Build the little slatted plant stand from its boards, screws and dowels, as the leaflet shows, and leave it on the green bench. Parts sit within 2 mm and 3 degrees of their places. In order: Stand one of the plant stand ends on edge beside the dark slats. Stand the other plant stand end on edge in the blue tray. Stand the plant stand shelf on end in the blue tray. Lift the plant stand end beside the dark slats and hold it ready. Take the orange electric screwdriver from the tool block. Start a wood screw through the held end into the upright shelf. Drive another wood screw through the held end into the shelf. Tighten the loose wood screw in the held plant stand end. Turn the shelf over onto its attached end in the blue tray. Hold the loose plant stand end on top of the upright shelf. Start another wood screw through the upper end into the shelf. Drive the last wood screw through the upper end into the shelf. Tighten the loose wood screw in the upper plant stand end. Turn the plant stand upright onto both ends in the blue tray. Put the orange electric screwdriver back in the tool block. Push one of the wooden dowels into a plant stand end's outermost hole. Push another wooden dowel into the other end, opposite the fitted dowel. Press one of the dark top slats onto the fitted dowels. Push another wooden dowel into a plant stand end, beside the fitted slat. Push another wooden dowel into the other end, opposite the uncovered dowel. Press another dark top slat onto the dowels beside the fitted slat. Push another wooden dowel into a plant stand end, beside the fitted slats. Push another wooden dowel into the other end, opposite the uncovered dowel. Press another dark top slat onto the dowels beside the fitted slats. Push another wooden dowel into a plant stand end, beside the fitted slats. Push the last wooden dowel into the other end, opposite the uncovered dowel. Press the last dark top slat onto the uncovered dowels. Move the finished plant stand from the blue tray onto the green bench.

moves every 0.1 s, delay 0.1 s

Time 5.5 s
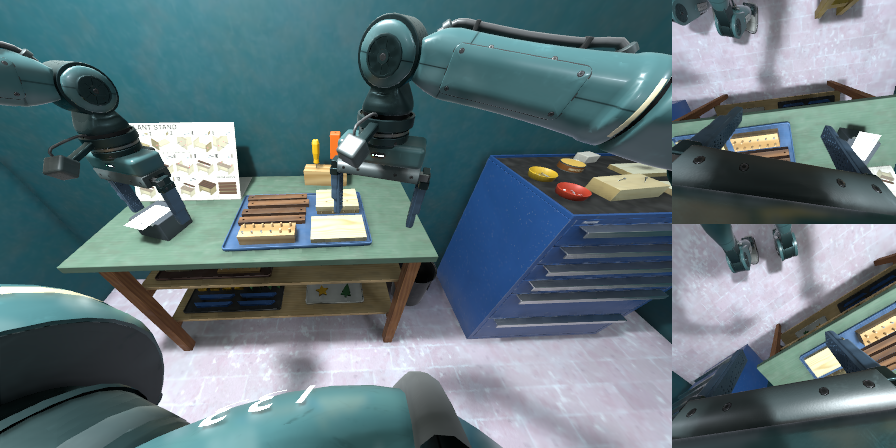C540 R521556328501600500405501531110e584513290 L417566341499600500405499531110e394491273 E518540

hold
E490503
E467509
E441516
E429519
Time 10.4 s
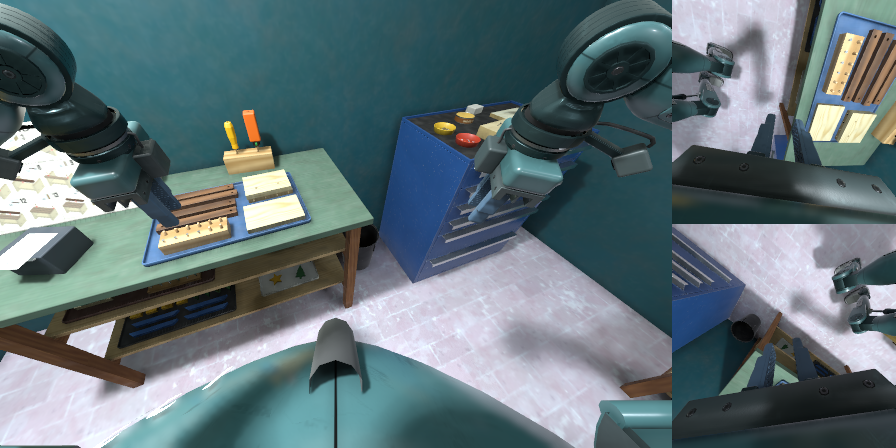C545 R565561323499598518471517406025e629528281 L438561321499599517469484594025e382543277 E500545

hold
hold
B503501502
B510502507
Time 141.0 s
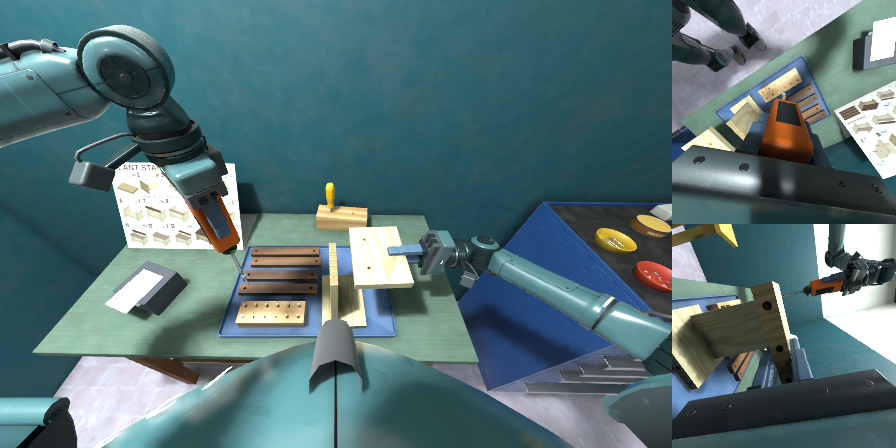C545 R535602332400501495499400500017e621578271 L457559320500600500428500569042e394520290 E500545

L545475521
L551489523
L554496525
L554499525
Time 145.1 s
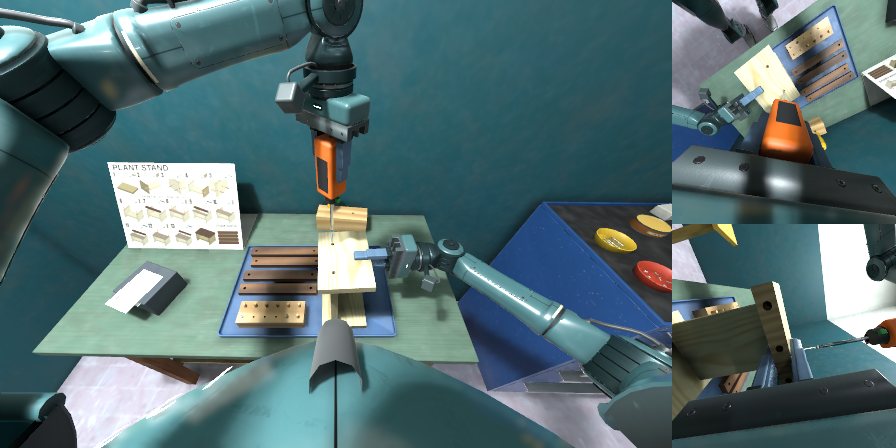C545 R516605331400502494498400500017e610589272 L502554342499600500428500569042e436514311 E500545

L500510500
L500510500
L500509500
L500505500
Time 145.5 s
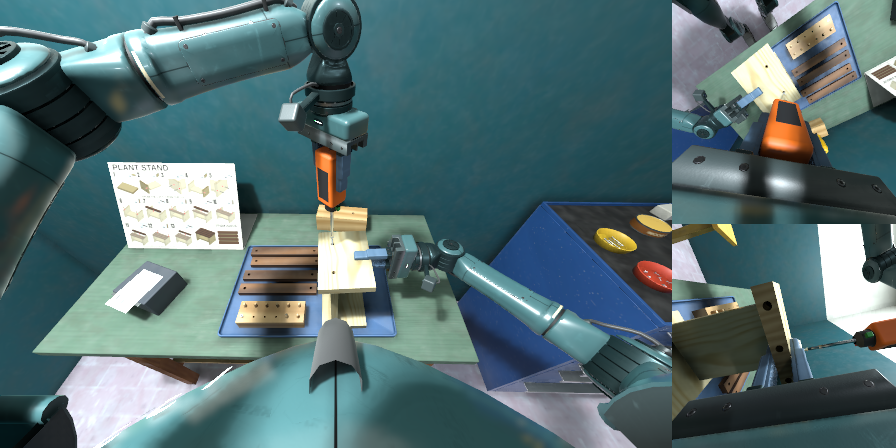C545 R516605331400502494498400500017e610589272 L502560342500600500428500569042e435517312 E500545

hold
hold
L500502501
L500503502
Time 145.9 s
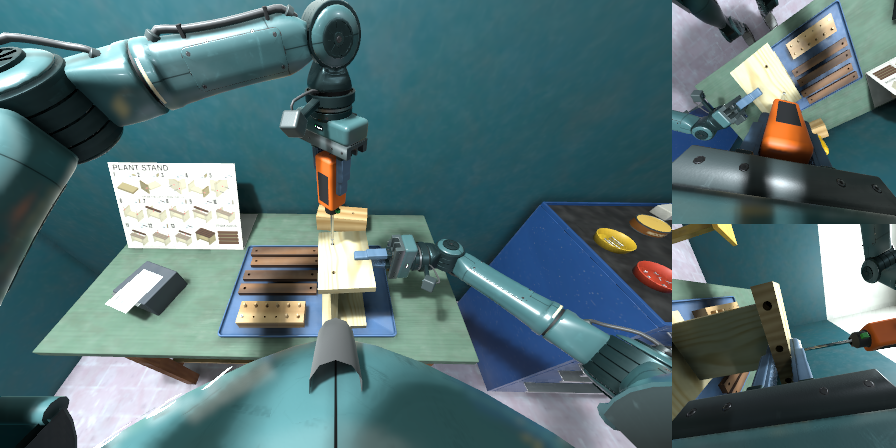C545 R516605331400502494498400500017e610589272 L502560342500600500428500569042e435517312 E500545

L500507502
L500510501
L500512501
L500514501
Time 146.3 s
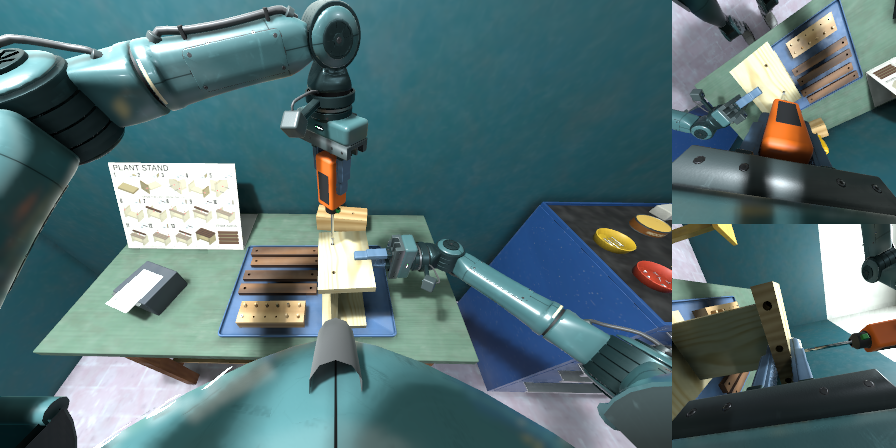C544 R516605331400502494498400500017e610589273 L502560342500600501427500569042e435518313 E500545

hold
L499515501
hold
L500515501
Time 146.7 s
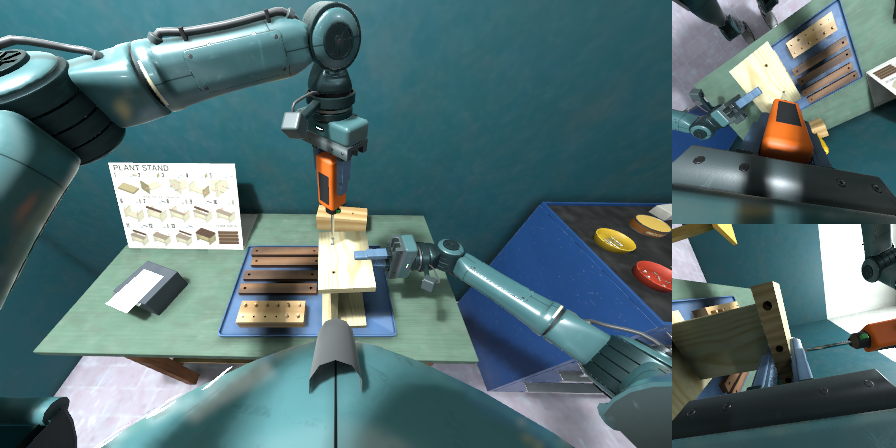C544 R516605331400502495498400500017e610589273 L502560342500600501427499569042e435518313 E500545

L500516501
hold
hold
L500514502
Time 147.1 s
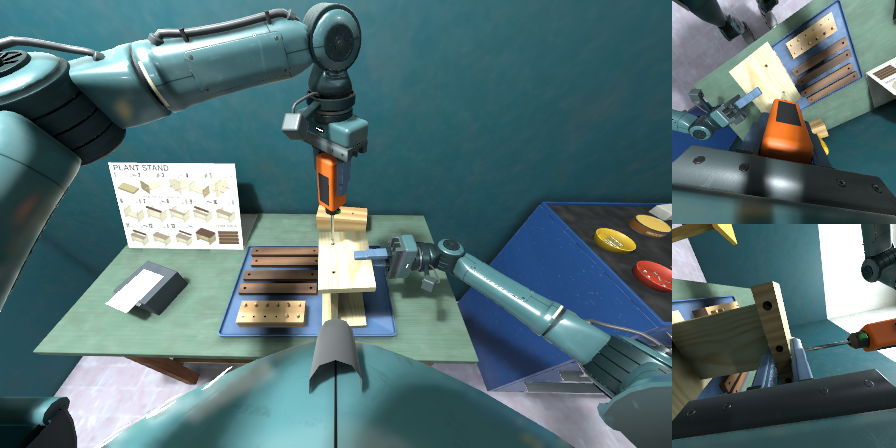C544 R516605331400502495498400500017e610589273 L502561342500600501427499568042e435518313 E500545

L500510502
L499504501
L497495500
L491487497e492491496
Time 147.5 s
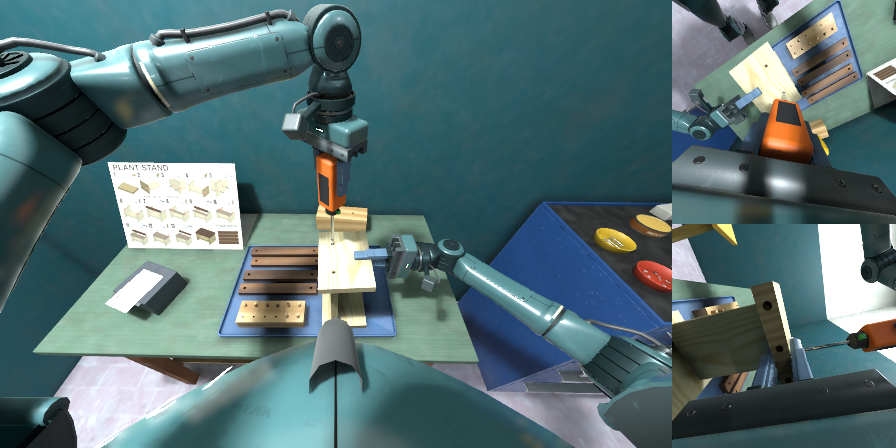C545 R516605331400502494498400500017e610589272 L502561342500600500427500568042e435518313 E500545

R501505500501500496500 L475489490e477492493
L461497484e460499489
L452503481e451503484
L449504479
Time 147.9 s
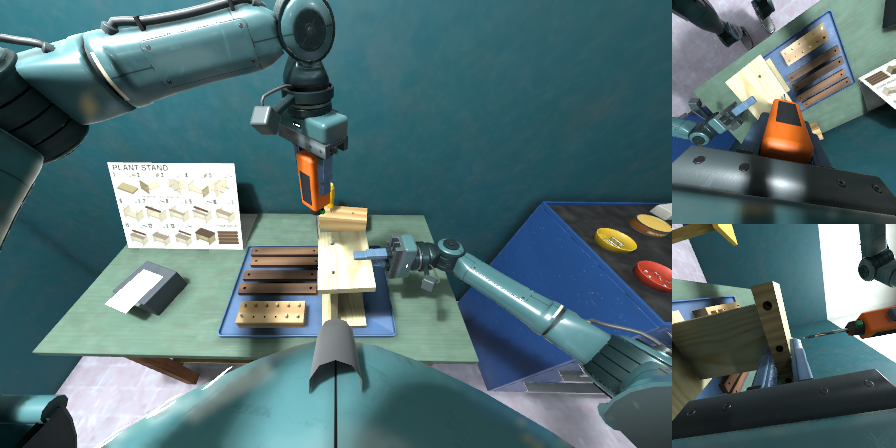C545 R516605331400502494498400500017e610589272 L489559337500600500428499569042e419517307 E500545

L448505478
L448507479
L450514480
L453523481
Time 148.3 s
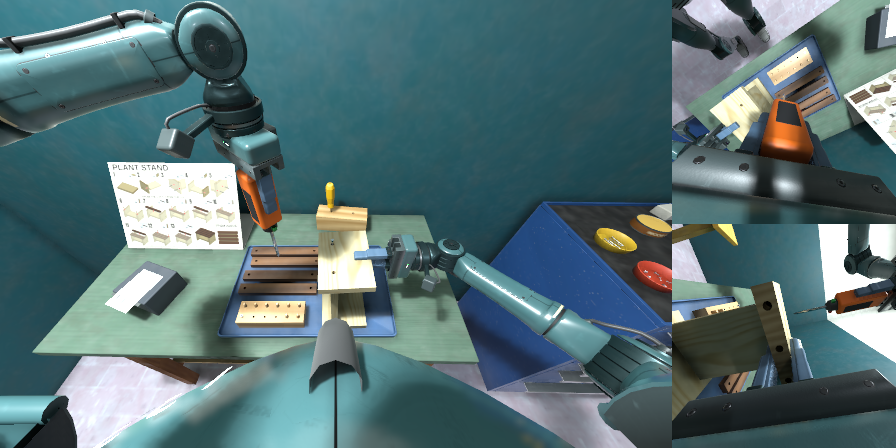C545 R516605331400502494498400500017e610589272 L470561328500600500428500569042e403520299 E500545

L460533483e463519467
L467542486e471518470
L474547489
L478549491
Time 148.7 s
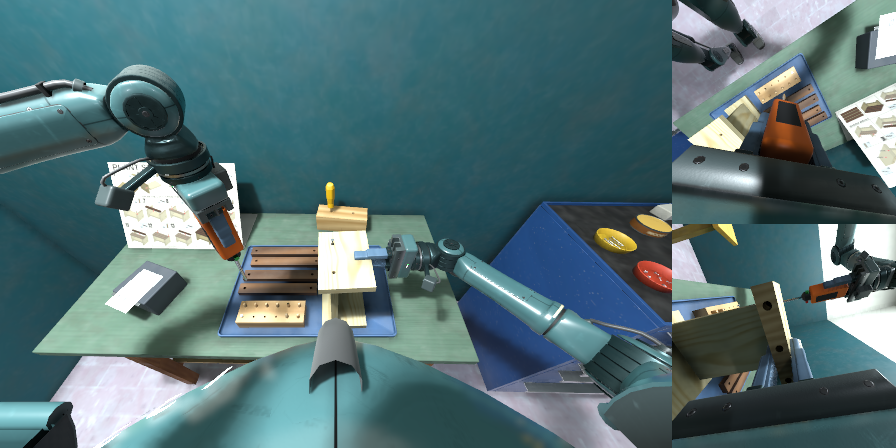C545 R516605331400502494498400500017e610589272 L451578319500600500428500569042e385531282 E500545

L482546493
L484540494
L488529495
L492519496
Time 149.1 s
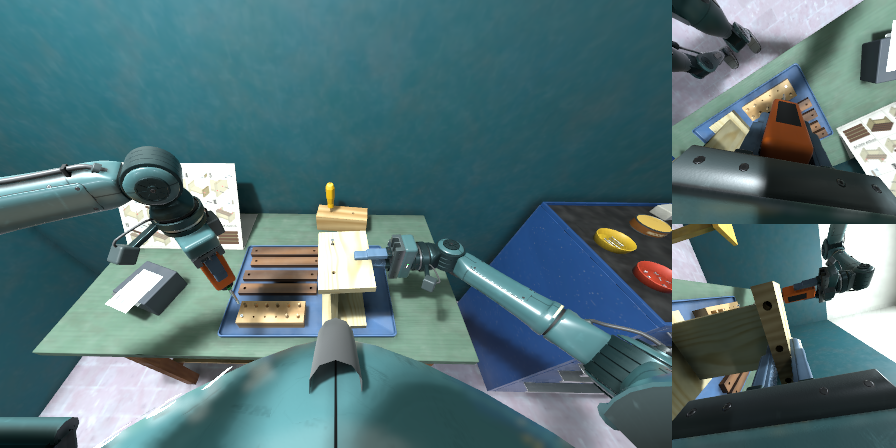C545 R516605331400502494498400500017e610589272 L443596316500600500428500569042e381537276 E500545

L497509499
L499502500
hold
hold
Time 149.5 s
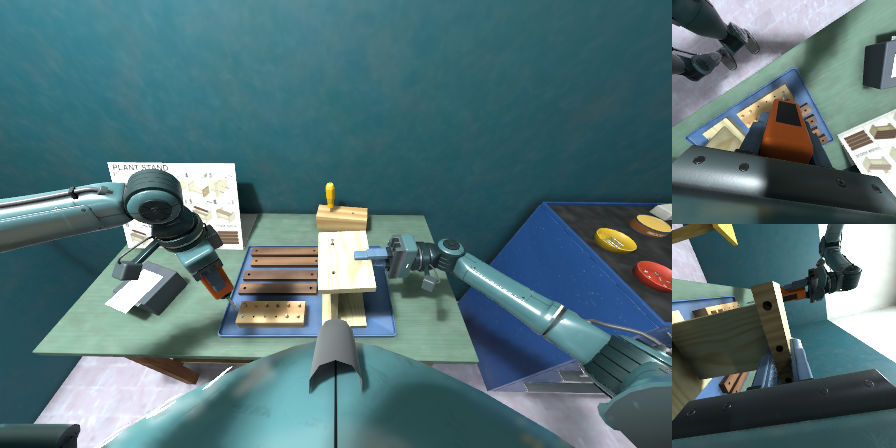C545 R516605331400502494498400500017e610589272 L441602315499600500428500569042e380539274 E500545

L501507501
L502514501501500500500
L502515501
L502512501
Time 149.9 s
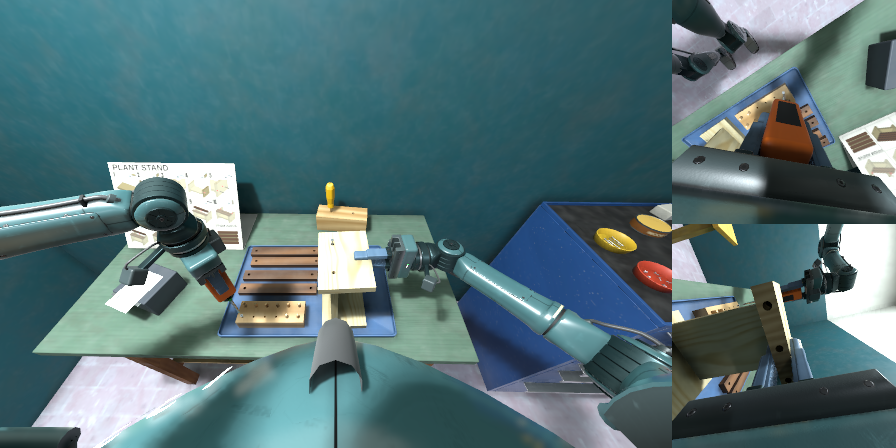C545 R516605331400502494498400500017e610589272 L442606315499600501428499569042e381540275 E500545

L501510500500500499500
L500507500
L500506500
hold
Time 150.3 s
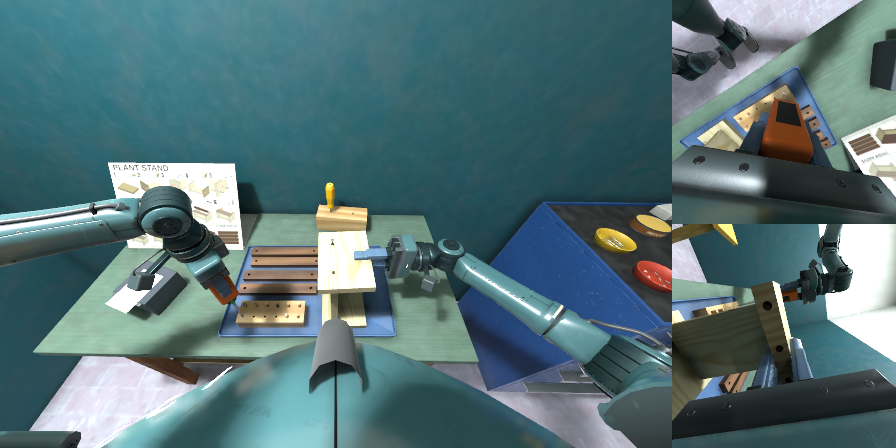C544 R516605331400502494498400500017e610589272 L442609316500600500428499569042e381542275 E500545

hold
hold
L500504500
hold
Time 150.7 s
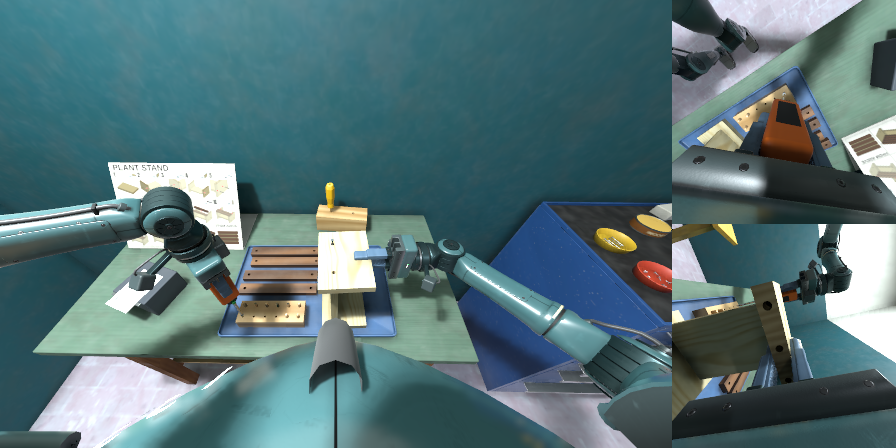C545 R516605331400502494498400500017e610589272 L442609316500600500428499569042e381542275 E500545

hold
hold
hold
hold
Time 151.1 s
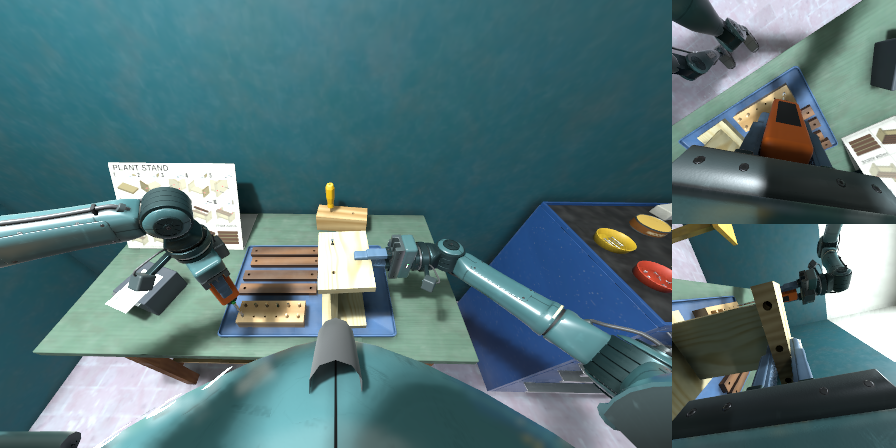C545 R516605331400502494498400500017e610589272 L442609316500600501428499569042e381542275 E500545

hold
hold
hold
hold
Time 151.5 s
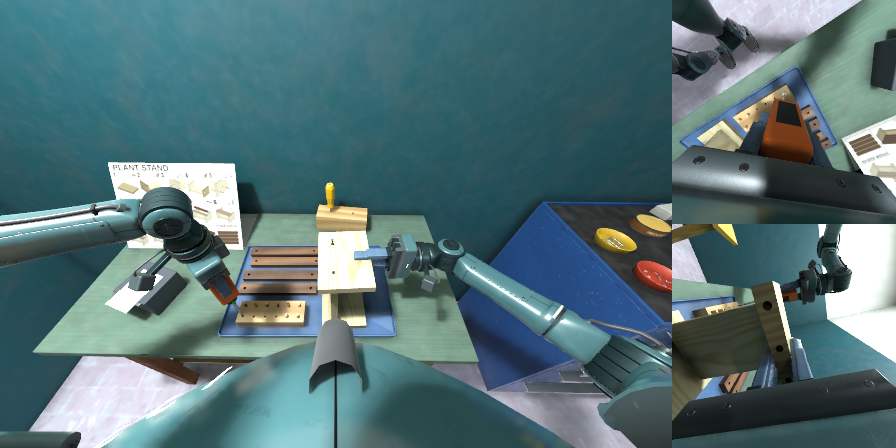C545 R516605331400502494498400500017e610589272 L442609316500600501428499569042e381542275 E500545

L500501500
L500492500e500494500
L500480500e499489499
L500469501
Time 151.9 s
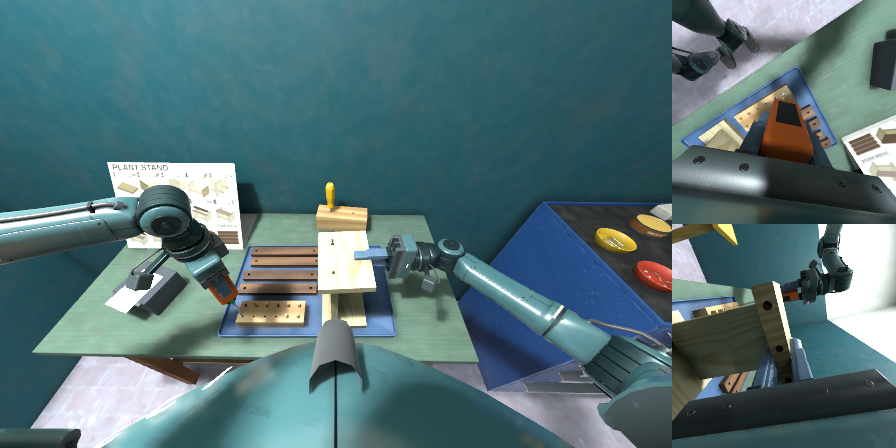C545 R516605331400502494498400500017e610589272 L442605315500600500428500569042e381539274 E500545

L501464501
L505456501
L509449501
L511444501
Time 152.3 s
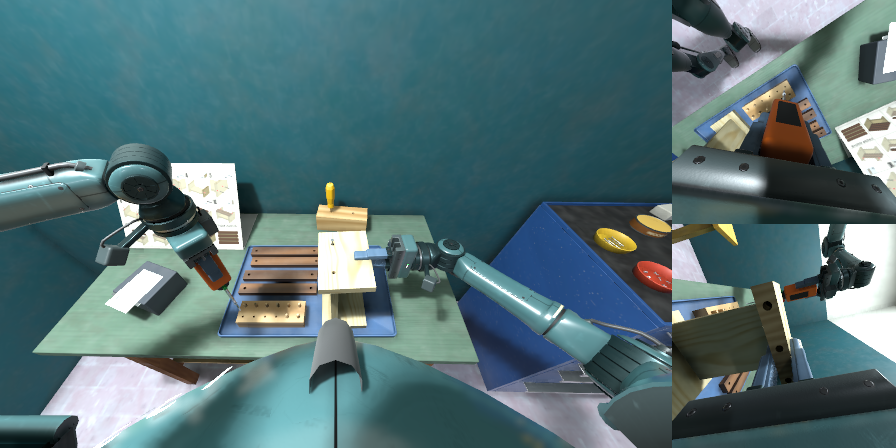C545 R516605331400502494498400500017e610589272 L444586316500600501428500569042e381534276 E500545

L512442502500500501500
L513441502e513473515
L517443502
L530452503
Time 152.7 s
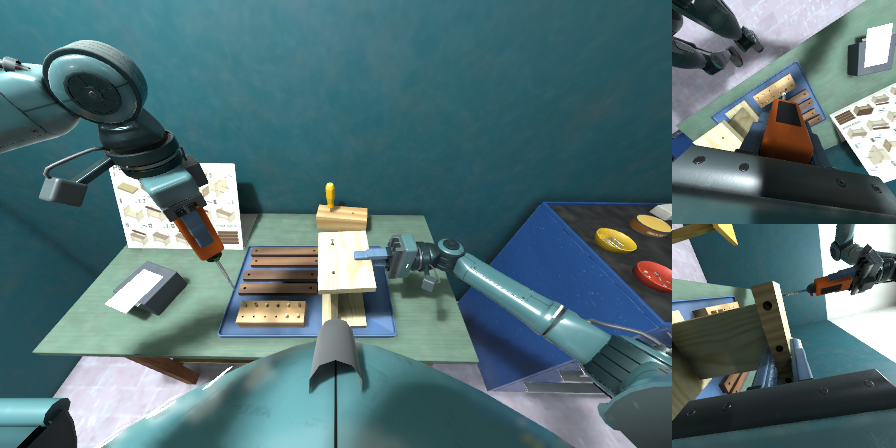C545 R516605331400502494498400500017e610589272 L450561316500600501428499569042e386523282 E500545

L543464504
L553478505
L558490505e544481532
L560497505e549484530
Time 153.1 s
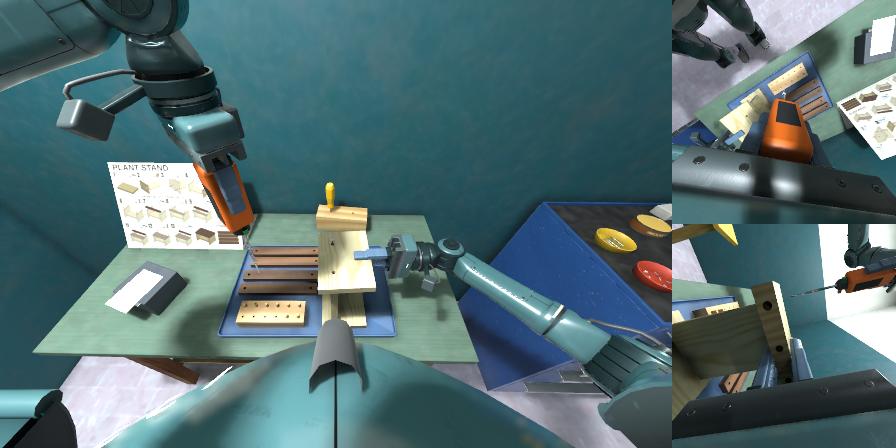C545 R516605331400502494498400500017e610589272 L472550318499600501428499569042e404513297 E500545

L560499506500500499500e550489527
L556499506e548491521
L549499505e544492515
L537499504e534495510
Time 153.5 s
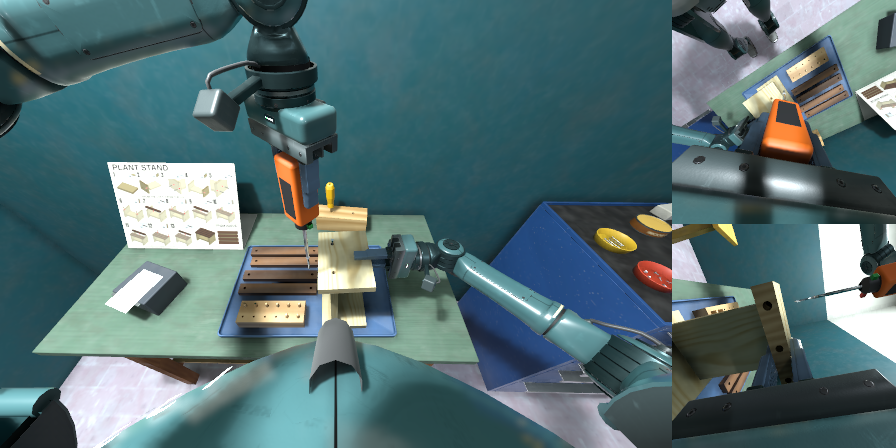C545 R516605331400502494498400500017e610589272 L494549321500600500428500569042e420510305 E500545

L524500503e522497506
L512500502e510498502
hold
hold
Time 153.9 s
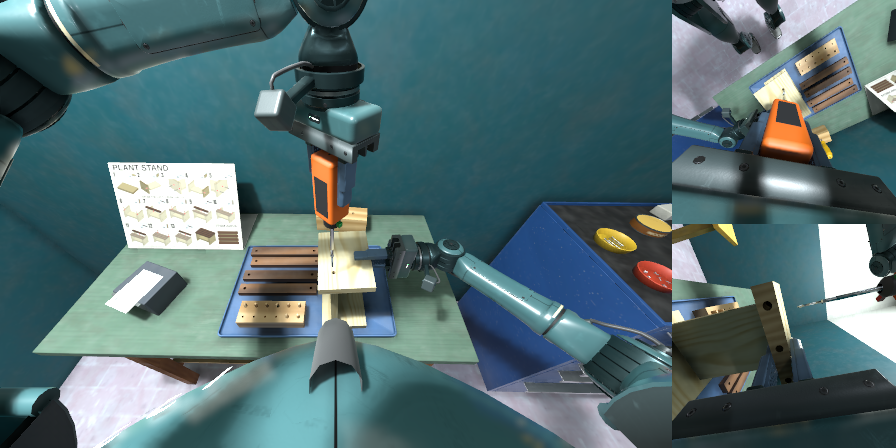C545 R516605331400502494498400500017e610589272 L503549322500600501428499569042e431508308 E500545

hold
hold
L501506500
L501513500
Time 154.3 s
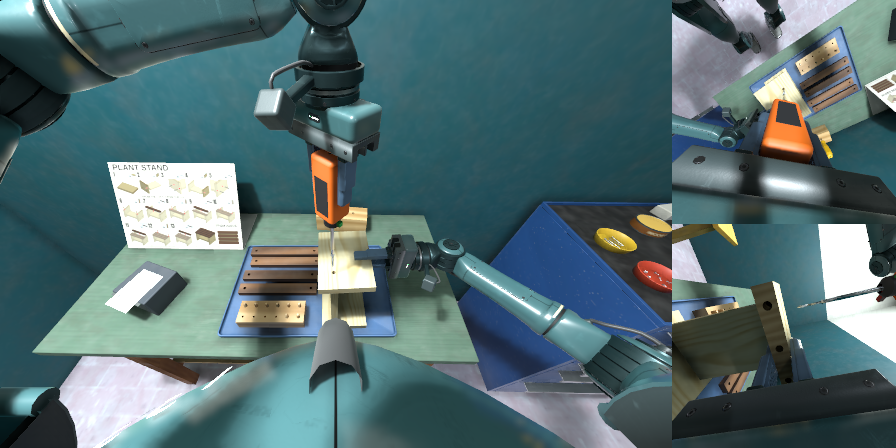C545 R516605331400502494498400500017e610589272 L503551322500600501428499569042e431508308 E500545

L501515501
L500512501
L500511500
L500510500
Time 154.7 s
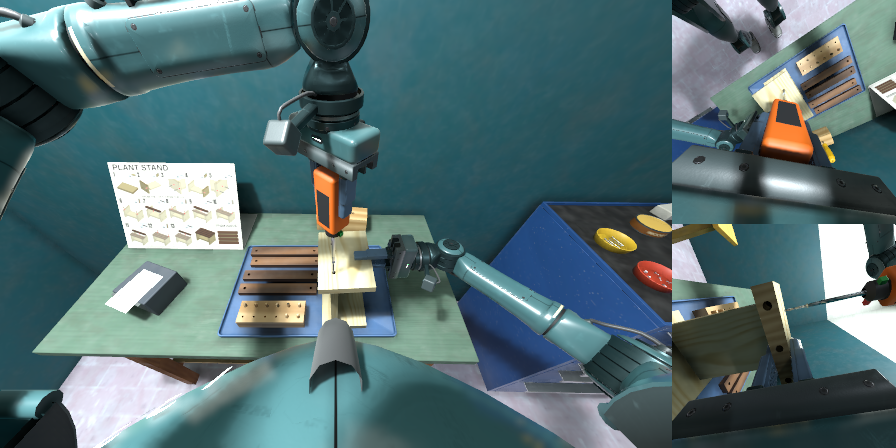C545 R516605331400502494498400500017e610589272 L503557322500600501428499569042e431512309 E500545

L500510500
L500509500
L500505500
hold
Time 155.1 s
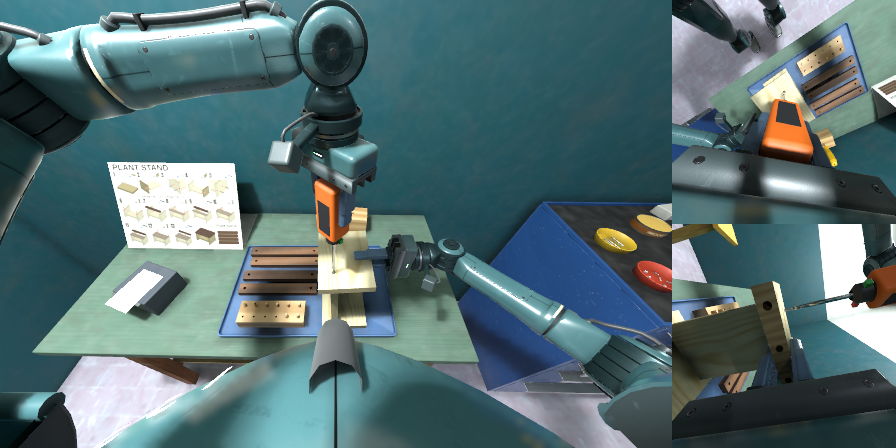C545 R516605331400502494498400500017e610589272 L503560322500600501428499569042e430513310 E500545

hold
L500503501
L500506501
L500508500
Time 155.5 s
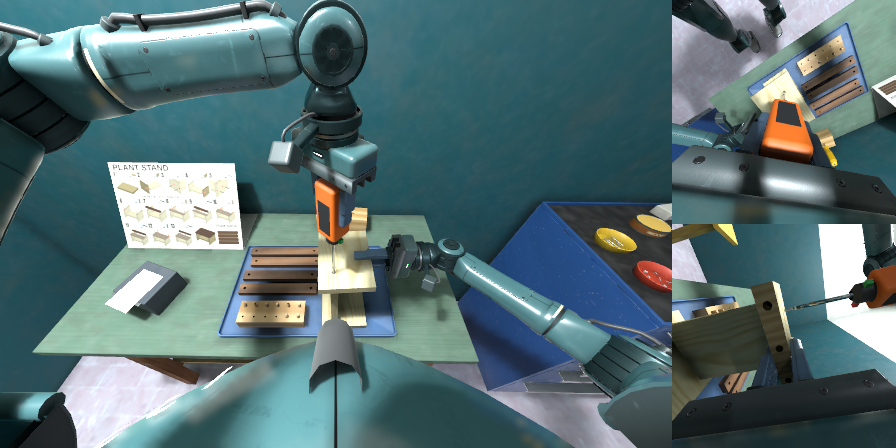C545 R516605331400502494498400500017e610589272 L503560322500600501428500569042e430513310 E500545

L499511500
L499513501
L499514501
L499515501
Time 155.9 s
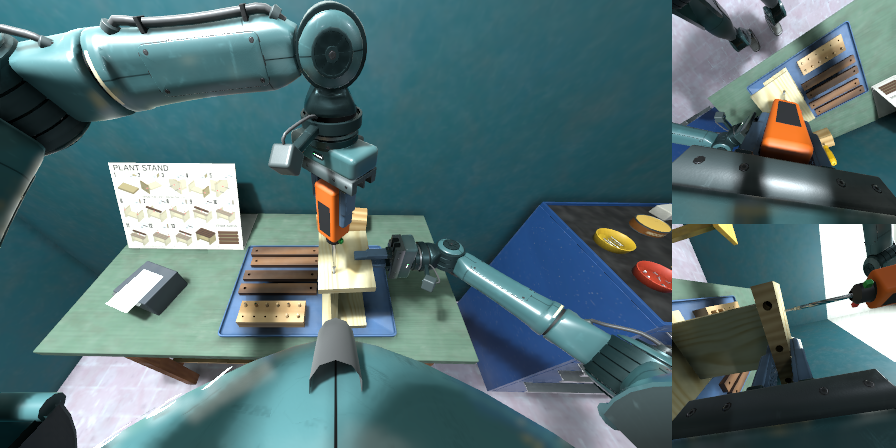C544 R516605331400502495498400500017e610589273 L503560322500600502427499569042e430514311 E500545

L500515501499501500500
L500515501
hold
L500515501
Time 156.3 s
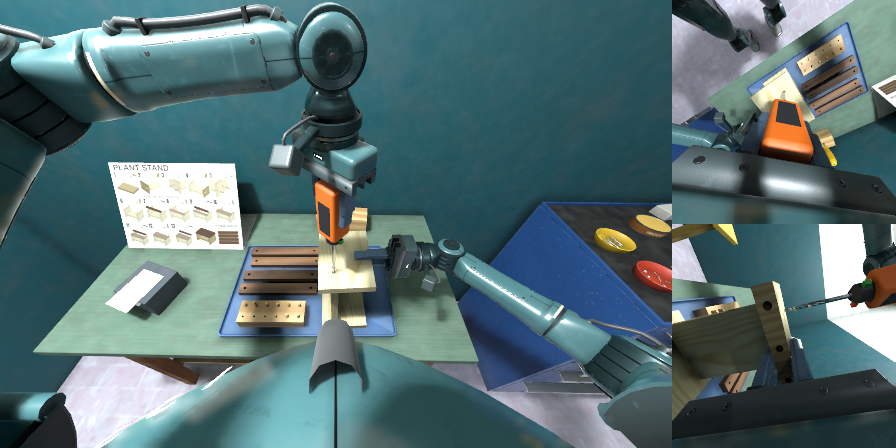C544 R516605331400502495498400500017e610589273 L503561322500600502427499569042e430514311 E500545

hold
L500515501
L500515501
L500515501
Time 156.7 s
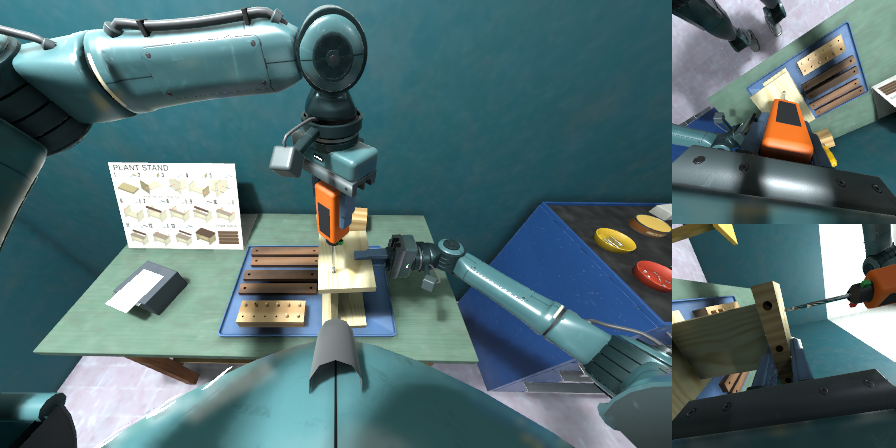C544 R516605331400502495498400500017e610589273 L503561322500600502427499569042e430514311 E500545

L500515501
L500515501
L500515501
hold
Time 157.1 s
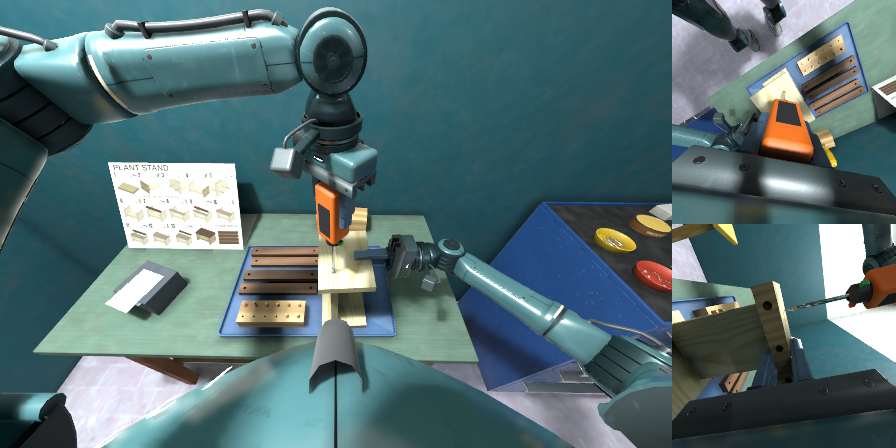C544 R516605331400502495498400500017e610589273 L503562322500600502427499569042e430514311 E500545

L500515501
L500515501
L500515501
L500515501
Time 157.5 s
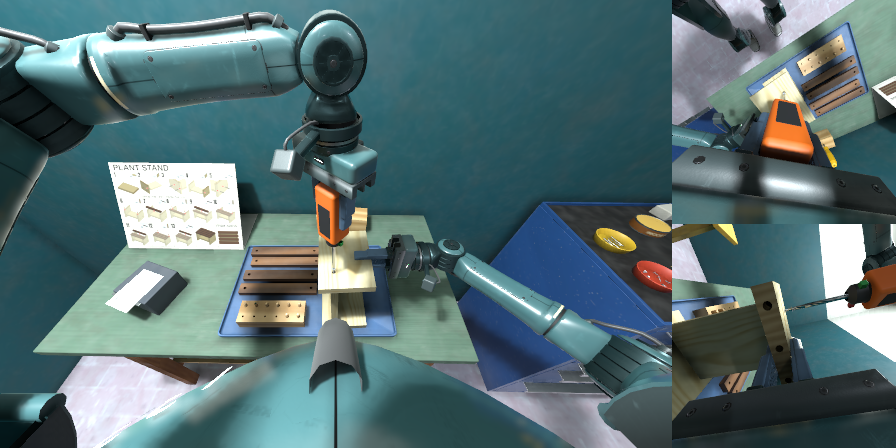C544 R516605331400502495498400500017e610589273 L503562322500600502427499568042e430514311 E500545

L500515501
L500515501
L500515501
L500515501
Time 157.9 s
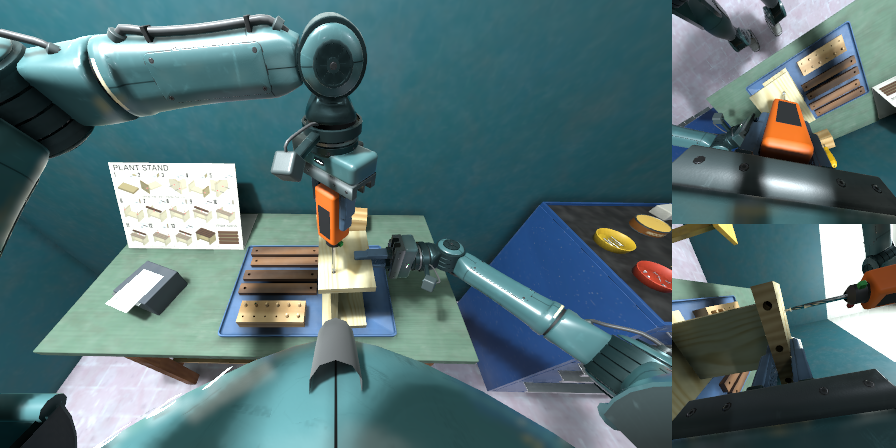C544 R516605331400502495498400500017e610589273 L503562322500600502427499568042e430515311 E500545

L500516501
hold
hold
hold
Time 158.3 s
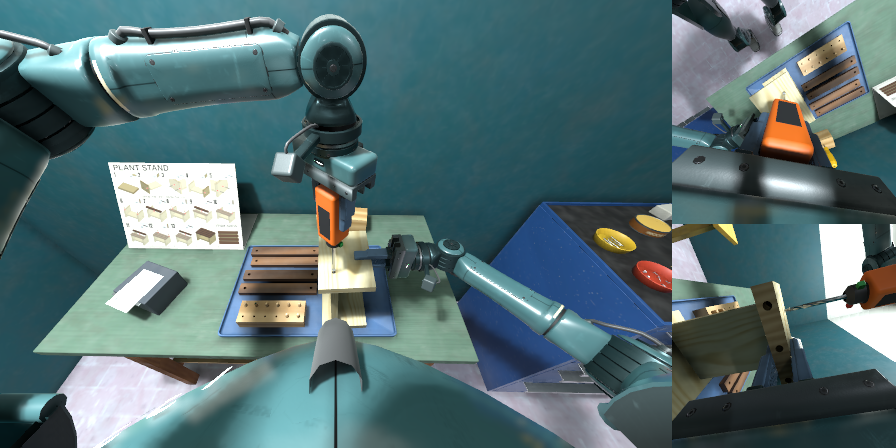C544 R516605331400502495498400500017e610589273 L503563322500600502427499568042e430515311 E500545

L500515501
L500515501
L500516501
hold
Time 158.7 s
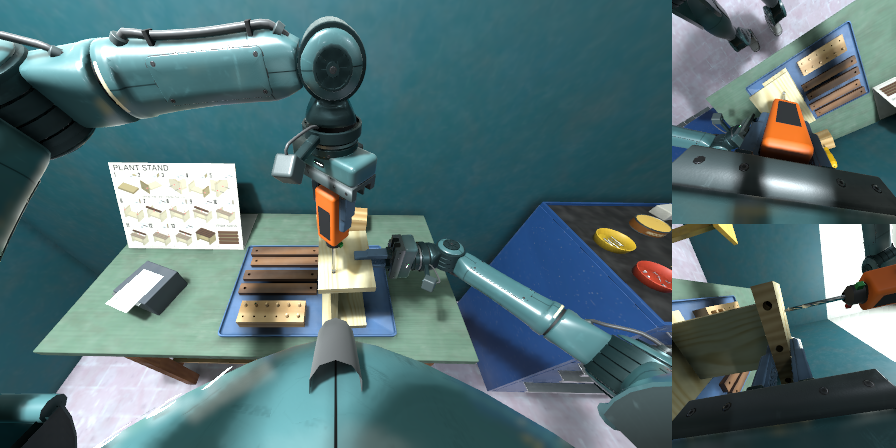C544 R516605331400502495498400500017e611589273 L503563322500600502427499568042e430515311 E500545

hold
hold
L500516501
hold
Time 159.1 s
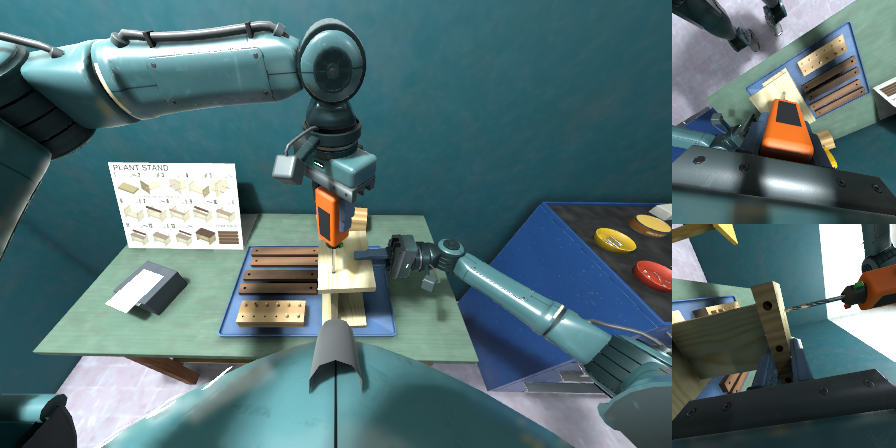C544 R516605331400502495498400500017e610589273 L503563322500600501427499568042e430515311 E500545

hold
hold
hold
L500515501
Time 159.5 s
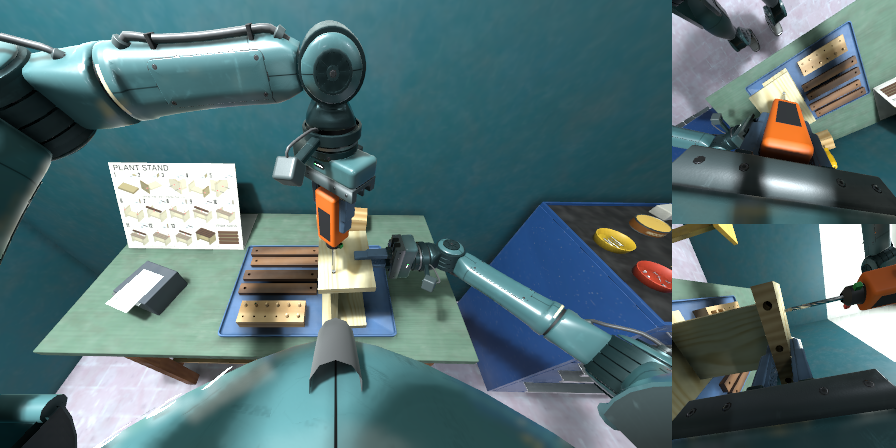C544 R516605331400502495498400500017e611589273 L503564322500600501427499568042e430515311 E500545

hold
hold
hold
hold
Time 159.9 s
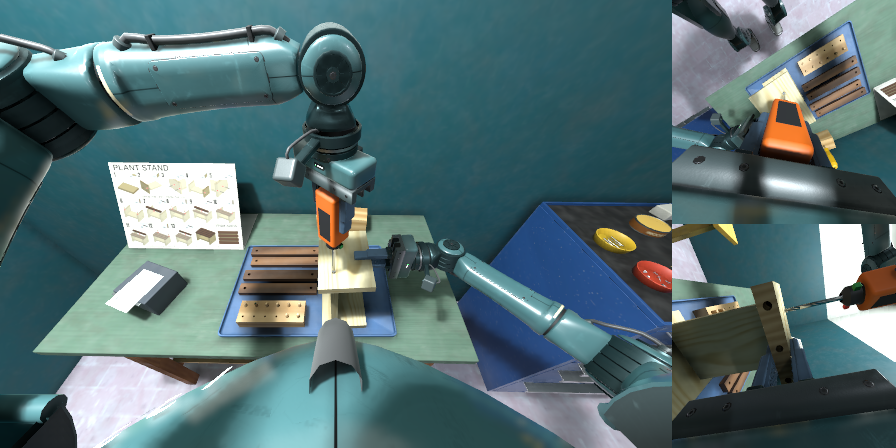C544 R516605331400502495498400500017e611589273 L503564322500600501427499568042e430516311 E500545

hold
hold
hold
hold
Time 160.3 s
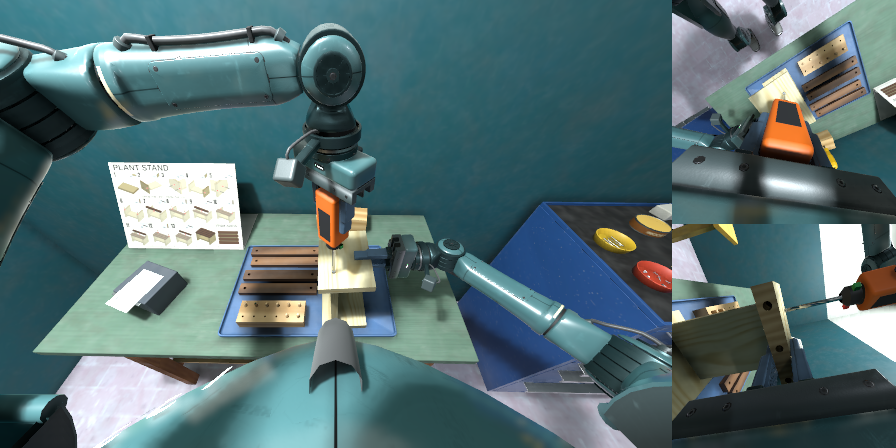C544 R516605331400503495497400500017e611589273 L503564322500600501427499568042e430516311 E500545

hold
hold
hold
L499514500
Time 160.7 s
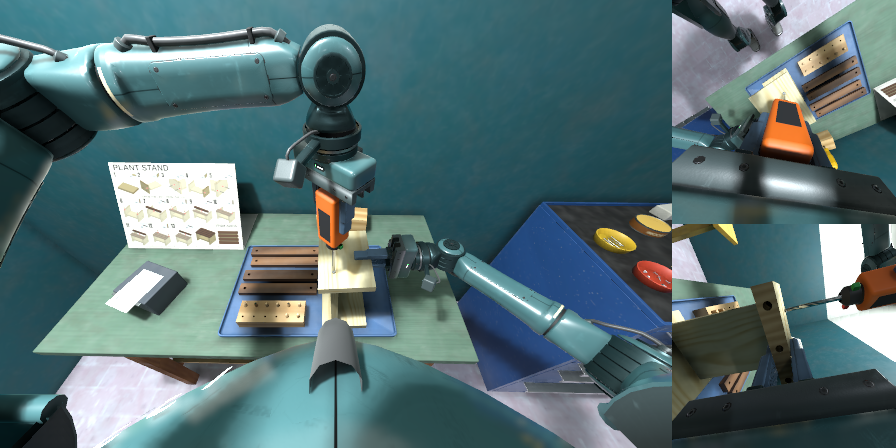C544 R516605331400502495498400500017e610589273 L503565322500600501427499568042e430516311 E500545

L500515500
hold
L500516501
hold
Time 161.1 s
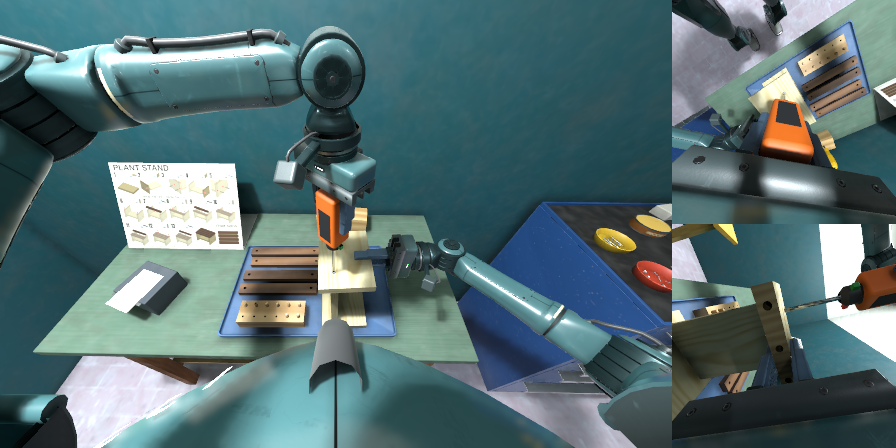C544 R516605331400503495497400500017e610589273 L503565322500600502427499568042e430516311 E500545

hold
hold
hold
L499516500
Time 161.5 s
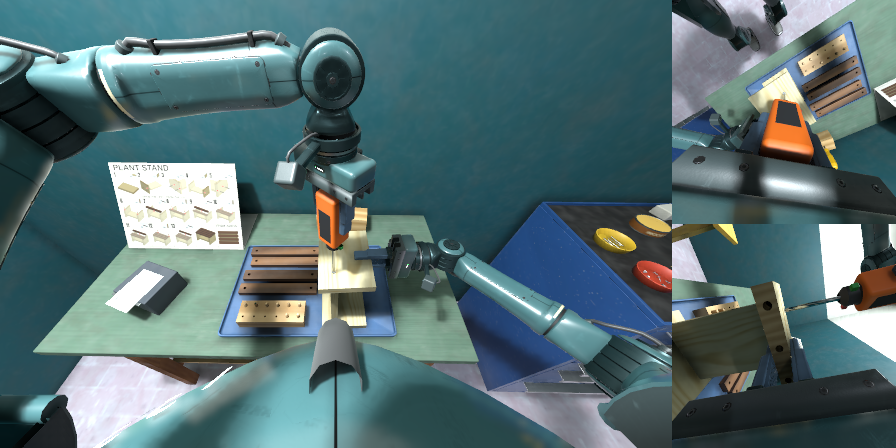C544 R516605331400502495498400500017e610589273 L503565322500600502427499568042e430516311 E500545

hold
hold
hold
R500505500 L500516500
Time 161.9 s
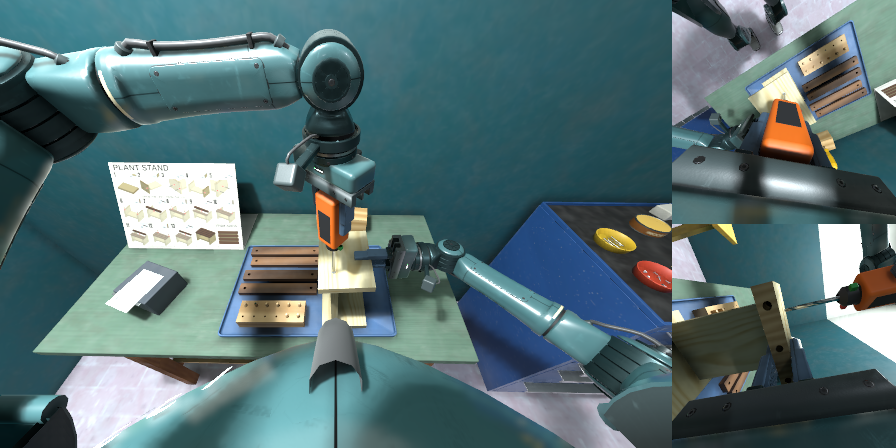C544 R516605331400502495498400500017e610589272 L503565322501600502426499567042e430516311 E500545

hold
hold
hold
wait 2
L499504501
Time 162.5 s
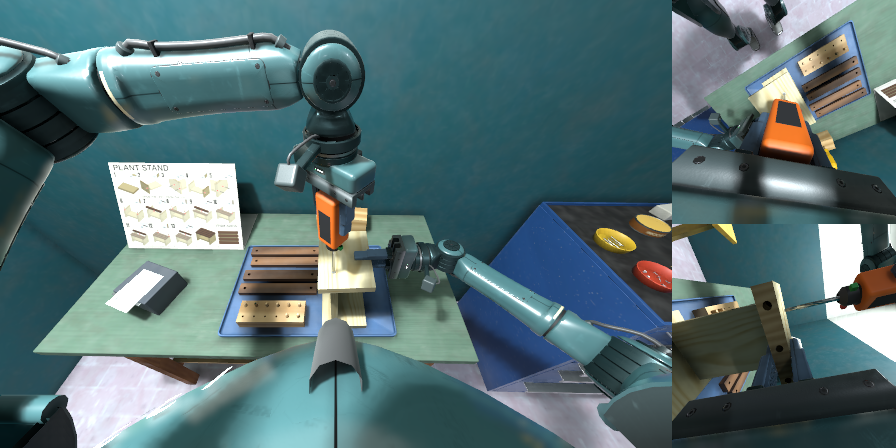C544 R516605331400502495498400500017e610589272 L503565322500600502426499567042e430516311 E500545

L499491502
L499474509
L499462518
L499472532
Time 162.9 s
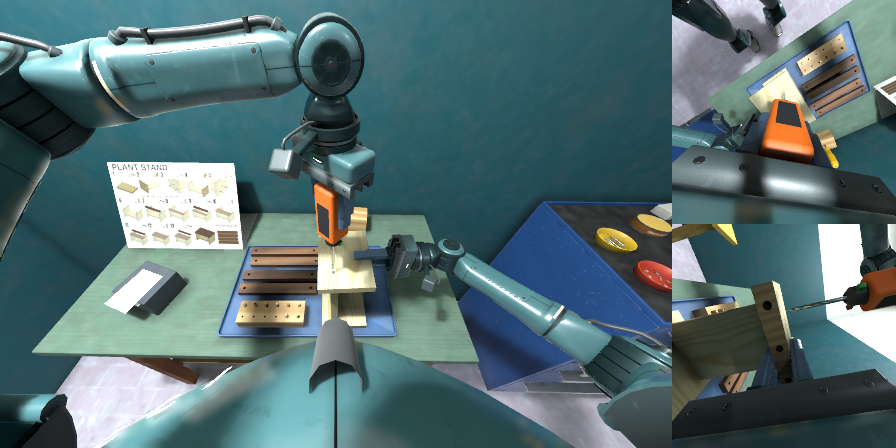C545 R516605331400502494498400500017e610589272 L503558325500600500428500569042e431513310 E500545

L498487542
L498496538e510499502
L499498526e508498501
L500499512
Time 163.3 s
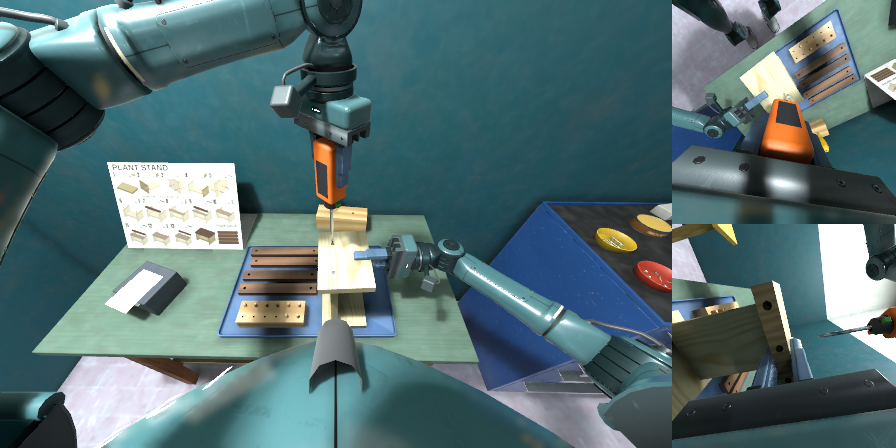C545 R516605331400502494498400500017e610589272 L502553339500600500428500569042e435513311 E500545

L499500504
hold
L500499500
L501501500
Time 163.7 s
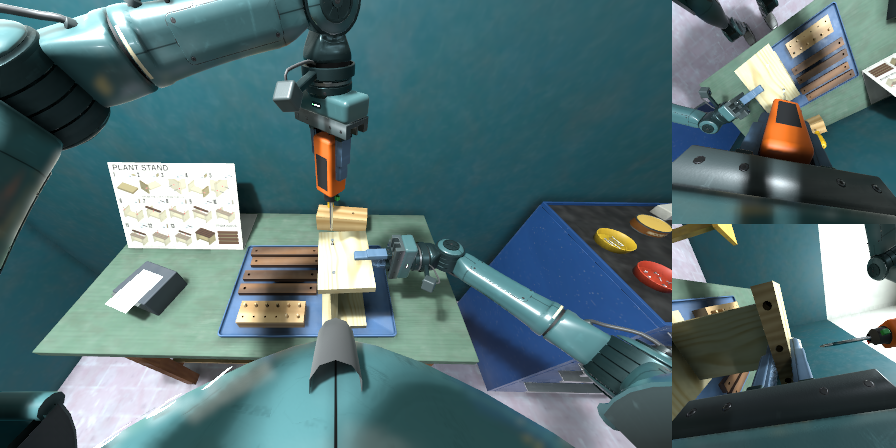C545 R516605331400502494498400500017e610589272 L502553342500600501428500569042e435513311 E500545

L501508500
L501516500
L500517500
L500515500
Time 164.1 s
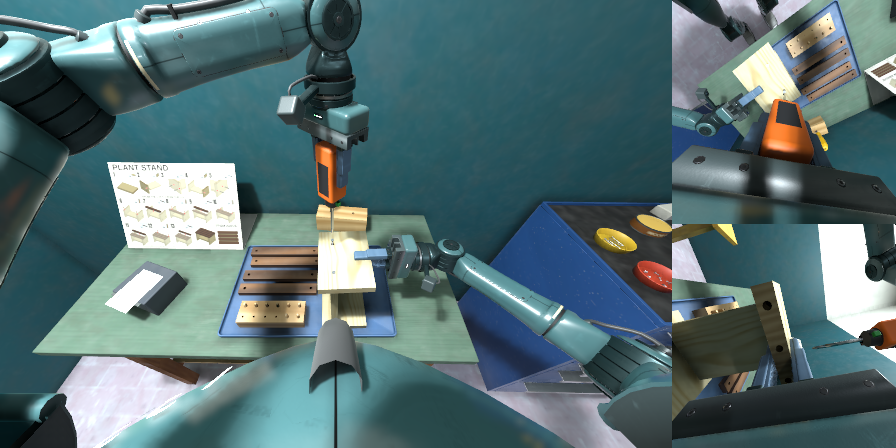C545 R516605331400502494498400500017e610589272 L502557342500600501428500569042e435514311 E500545

L500512500
L500509500
L500505500
hold
